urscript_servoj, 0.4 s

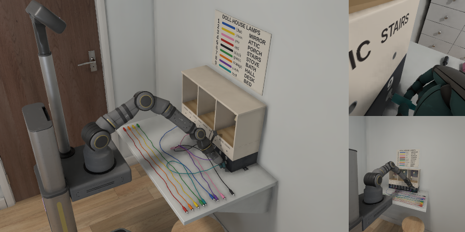R joints -8 60 -30 81 -8 17 109, 623 -178 24, 49 14 -86, -2 -98 -17, 1, tips 15 29 90, 15 47 91, 5 38 53. Torso joints 559. Base. Camera -234 -1272 1189, 40 74 -54, 88 -47 0
servoj([-0.1477, 1.0527, -0.5205, 1.4121, -0.1444, 0.2894, 1.9069])
rq_move(251)
set_thumb([0.015, 0.029, 0.090])
set_index([0.015, 0.047, 0.091])
set_middle([0.005, 0.038, 0.053])
set_torso([0.559])
set_base([0.000, 0.000, 0.0000])

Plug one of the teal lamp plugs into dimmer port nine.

servoj([-0.1333, 1.0846, -0.5097, 1.3366, -0.1380, 0.3300, 1.9041])
rq_move(255)
set_thumb([0.018, 0.045, 0.082])
set_index([0.019, 0.033, 0.081])
set_middle([0.005, 0.038, 0.052])
set_base([0.000, 0.000, -0.0002])
